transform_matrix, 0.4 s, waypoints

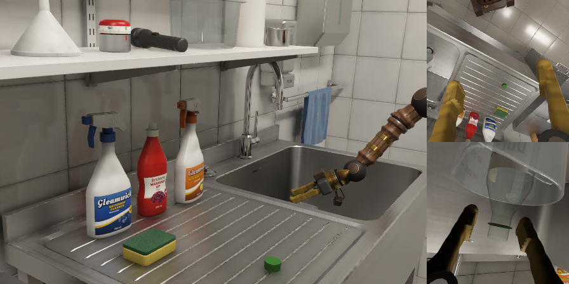R 488 -655 803, 79 -33 -52, 38 92 0, 56. L 434 -8 1336, 0 0 -100, 0 100 0, 100. Camera 1030 750 1357, -18 -95 -25, -98 17 3
right matrix: -0.480 0.382 0.790 0.488 0.196 0.924 -0.327 -0.655 -0.855 -0.002 -0.519 0.803; gripper: 0.056
left matrix: -1.000 -0.001 0.001 0.434 -0.001 1.000 -0.001 -0.008 -0.001 -0.001 -1.000 1.336; gripper: 0.100

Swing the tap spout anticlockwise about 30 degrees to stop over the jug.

right matrix: -0.473 0.393 0.789 0.453 0.197 0.920 -0.340 -0.636 -0.859 -0.006 -0.512 0.846
